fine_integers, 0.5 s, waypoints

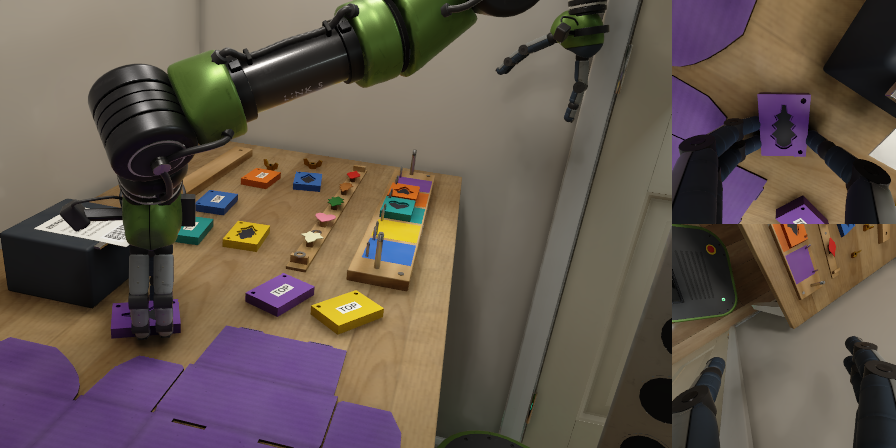R 230 -224 207, 41 0 -91, 91 0 41, 126, tips 0 -75 146, 12 74 147, -12 74 147. L 360 523 16, 0 0 -100, 74 -67 0, 45, tips 0 31 145, 12 -32 146, -12 -30 146. Base. Camera -105 880 373, 52 -76 -39, -80 -59 9
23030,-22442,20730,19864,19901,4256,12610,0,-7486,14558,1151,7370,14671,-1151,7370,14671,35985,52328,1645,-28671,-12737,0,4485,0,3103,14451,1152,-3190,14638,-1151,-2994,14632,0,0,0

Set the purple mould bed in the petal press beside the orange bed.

23039,-22433,20727,19864,19900,4259,12610,0,-7483,14560,1151,7360,14675,-1152,7360,14675,35975,52351,6338,-28687,-12743,-6,3003,0,1524,14047,1152,-1802,14342,-1152,-1699,14334,1,1,-1
